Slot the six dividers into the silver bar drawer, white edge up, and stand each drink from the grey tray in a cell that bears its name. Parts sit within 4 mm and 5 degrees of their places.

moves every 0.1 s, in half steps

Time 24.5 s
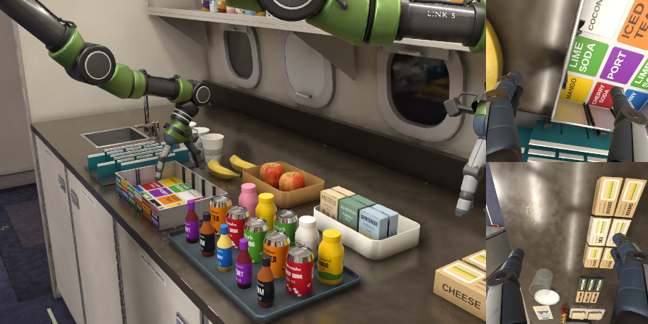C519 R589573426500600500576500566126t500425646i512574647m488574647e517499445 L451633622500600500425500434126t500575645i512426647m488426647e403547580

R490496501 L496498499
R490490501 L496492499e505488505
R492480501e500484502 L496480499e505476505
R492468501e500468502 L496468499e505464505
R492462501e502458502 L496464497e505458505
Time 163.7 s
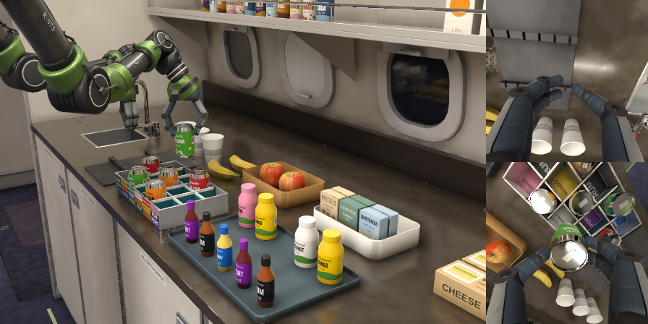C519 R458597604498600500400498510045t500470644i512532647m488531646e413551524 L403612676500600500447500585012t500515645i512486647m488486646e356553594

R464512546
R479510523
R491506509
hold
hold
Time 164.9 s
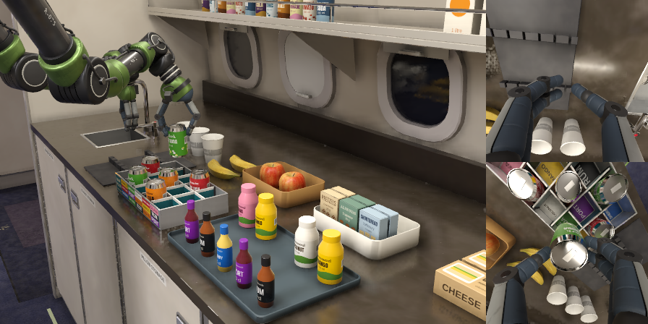C519 R453599610498600500400498509045t500470644i512532647m488531646e412548528 L403612676500600500447500585012t500515645i512486647m488486646e356553594

hold
R501498496t500524493m500479494
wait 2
R501506496
R501520496
R499544496
R499564496
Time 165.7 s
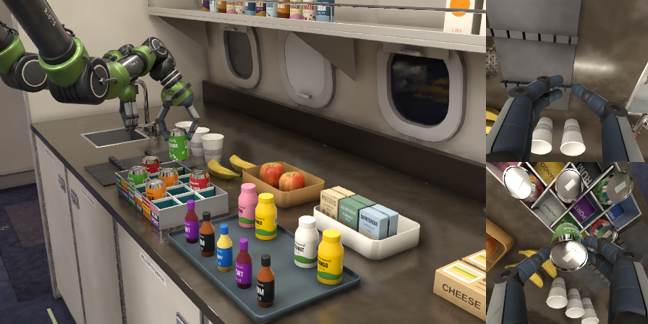C519 R453604610498600500400498509045t500470644i512532647m488531646e412548528 L403612676500600500447500585012t500515645i512486647m488486646e356553594

R499586496
R500594498
R500588498
R501572496
R499550496
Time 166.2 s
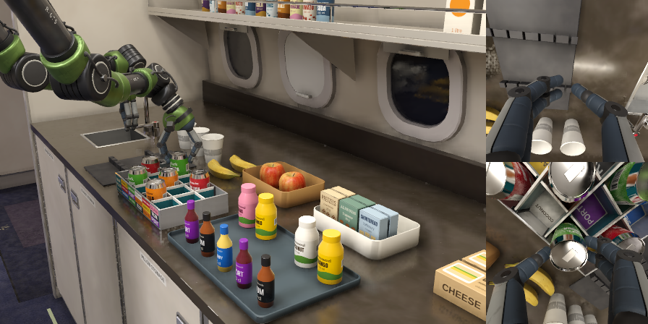C519 R453621610498600500400498509045t500470644i512532647m488531646e413547530 L403612676500600500447500585012t500515645i512486647m488486646e356553594

R499532496
hold
hold
hold
hold
R501500496t500518495i500483495m500484496
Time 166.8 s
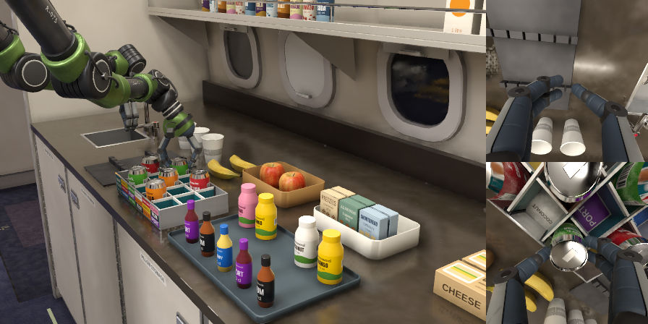C519 R453624610498600500400498509045t500470644i512532647m488531646e413546531 L403612676500600500447500585012t500515645i512486647m488486646e356553594

Rt500506499i500494499m500495499
R501500496t500499500i500501500m500501500
Rt500498500i500502500m500502500
R499486496t500497500i500503500m500503500
R499470496t500496500i500504500m500504500
R501444494t500495500i500504500m500505500
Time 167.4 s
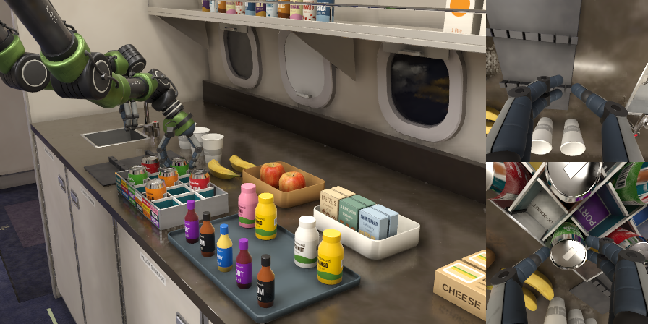C519 R453623610498600500400498509052t500466645i512535647m488534646e413546530 L403612676500600500447500585012t500515645i512486647m488486646e356553594

R506426489i500502500
R521420466t500497501m500502500
R540426443
R560446415
R575462397
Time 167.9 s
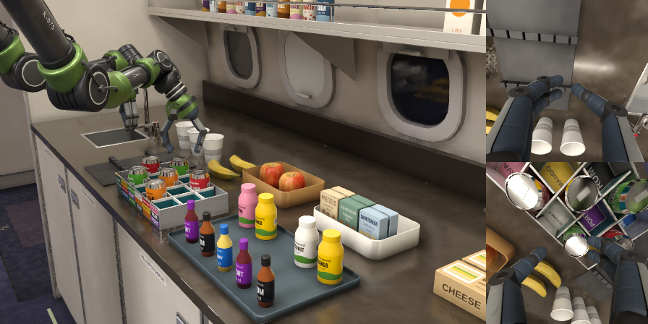C519 R458609603498600501400498509059t500461646i512537647m488537646e413552522 L403612676500600500447500585012t500515645i512486647m488486646e356553594

R580480386
R585490382498500498500
R585496382
R585498382
R585500382
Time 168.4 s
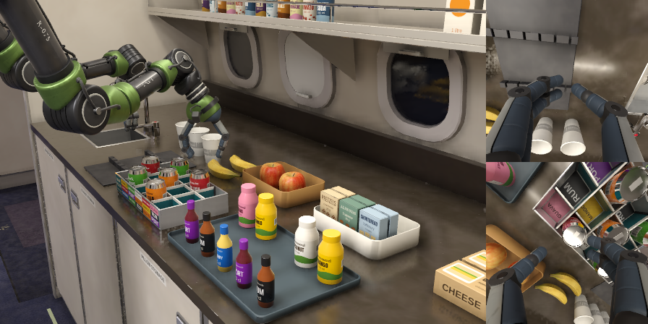C519 R475607581498600500400498509059t500461646i512537647m488537646e416559507 L404612676500600500447500585012t500515645i512486647m488486646e356553594

R585500382
R585498382500500498500
R585498382
R585498382
R585498382
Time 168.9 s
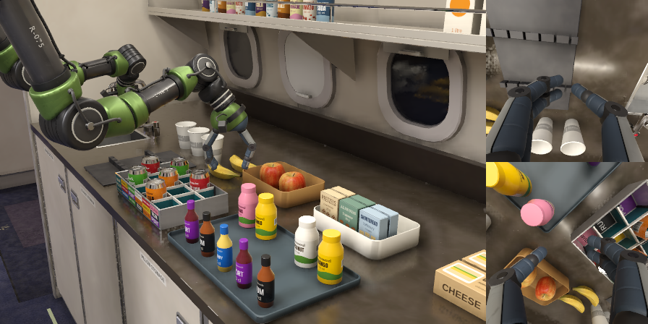C519 R492607557499600500400499509059t500461646i512537647m488537646e417563495 L404612676500600500447500585012t500515645i512486647m488486646e356553594

R583500382
R582500386
R575498397
R565498410
R548498432498500498500
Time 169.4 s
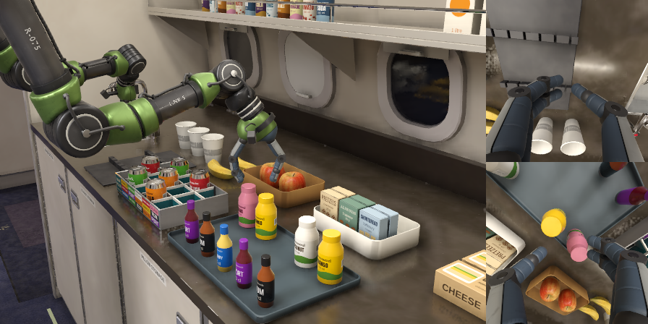C519 R508607536499600500400499509059t500461646i512537647m488537646e420563489 L404612676500600500447500585012t500515645i512486647m488486646e356553594

R531498452
R516498472
R506498487500500498500
hold
hold
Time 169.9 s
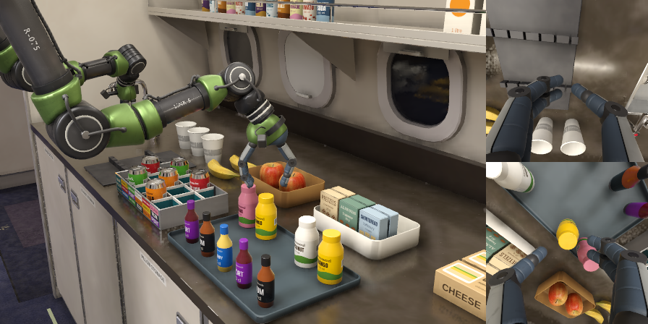C519 R513607530500600500400500509059t500461646i512537647m488537646e421563487 L404612676500600500447500585012t500515645i512486647m488486646e357553594

hold
hold
hold
R498500502
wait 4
R498510498t500505500i500495500m500495500
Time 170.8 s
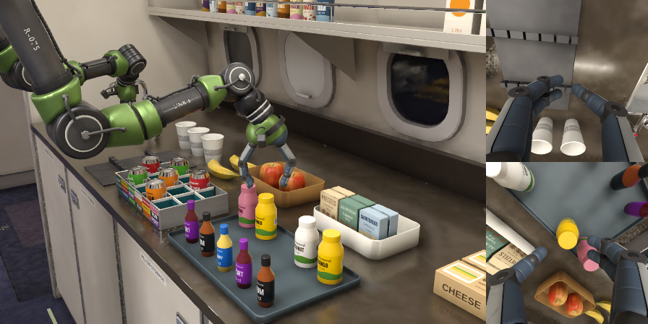C519 R513607530500600500400500509059t500461646i512537647m488537646e421563487 L404612676500600500447500585012t500515645i512486647m488486646e357553594

R498522498
R498540498t500505500i500495500m500495500
R498550498t500504500
R498548498t500512497i500491498m500491498
R498538498t500505499i500496499m500497499
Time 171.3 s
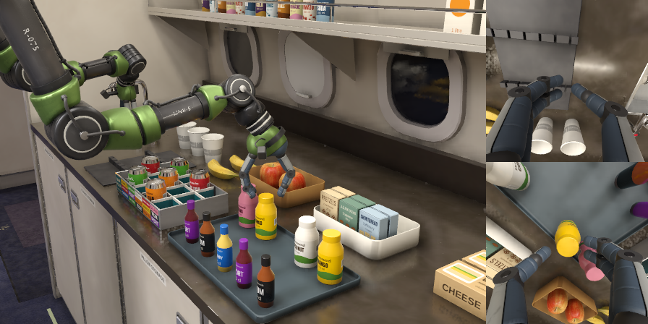C519 R513614530500600500400500509045t500469645i512531646m488531646e421564487 L404612676500600500447500585012t500515645i512486647m488486646e357553594

R498522498t500498500i500501500m500501500
hold
Ri500503501
hold
hold
Rt500508500i500492500m500492500
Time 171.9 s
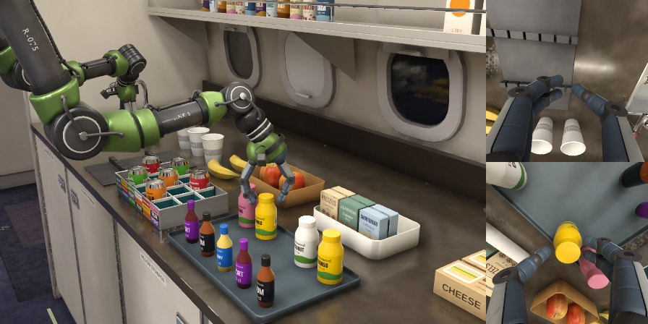C519 R513617530500600500400500509047t500467645i512532647m488531646e420564487 L404612676500600500447500585012t500515645i512486647m488486646e357553594

Rt500511500i500488500m500489500
Rt500512500i500488500m500489500
Rt500502500i500498500m500499500
Rt500507498i500495498m500496499
Rt500513495i500491496m500491497
Rt500516493i500488495m500488496
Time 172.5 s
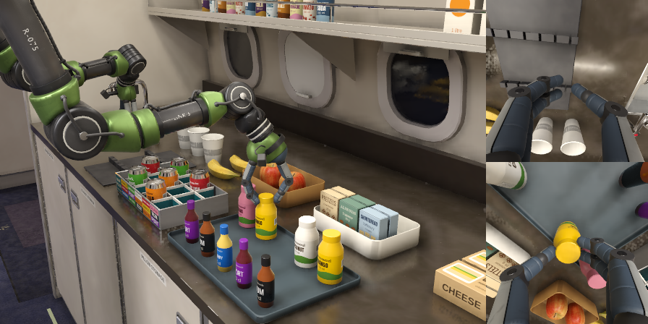C519 R513617530500600500400500509029t500477645i512522646m488523646e420564487 L404612676500600500447500585012t500515645i512486647m488486646e357553594

Rt500515494i500488496
R498490500t500515495i500486496m500487496
R498478500
R498456500
R498430500
